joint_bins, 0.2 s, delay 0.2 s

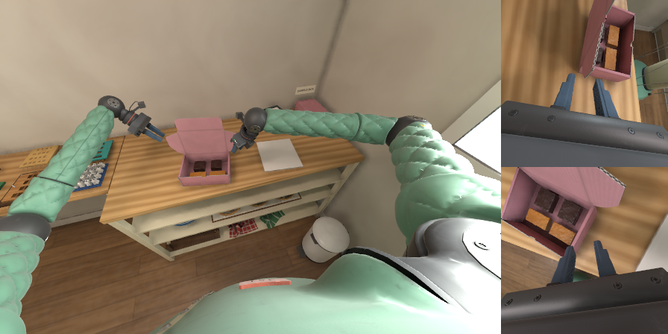R joints 68 50 -80 122 61 -67 44, 701 -108 181, 33 31 -89, 51 -85 -11, 30. L joints 52 37 -41 80 97 -94 -67, 865 235 192, -19 -64 -74, -98 18 9, 30. Torso joints 807. Base. Head -15 49. Camera 140 -20 713, 63 -17 -76, -26 -97 0

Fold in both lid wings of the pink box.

127 131 131 112 163 146 57 70 128 128 128 128 128 128 128 70 128 128 128 128 128 128
